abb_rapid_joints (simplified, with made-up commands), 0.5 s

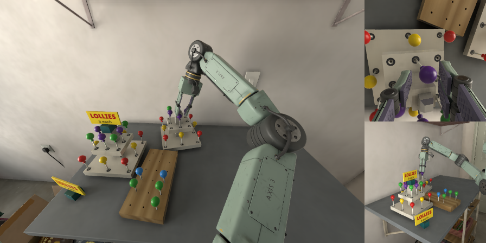R joints 20 109 -66 74 -61 109 -148, 697 233 206, -17 24 -96, -55 79 29, 34. Torso joints 581. Base. Camera 238 35 471, 77 33 -54, 39 -92 0
MoveAbsJ [20.0,108.8,-66.3,73.6,-60.8,109.0,-147.7], v10, fine, tool0;
g_MoveTo 34.1;
Set_torso [581.3];
Set_base [0.0,0.0,0.0];

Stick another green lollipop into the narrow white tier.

MoveAbsJ [29.4,108.4,-59.3,91.6,-54.2,107.4,-136.5], v200, fine, tool0;
Set_base [-0.3,0.0,0.0];
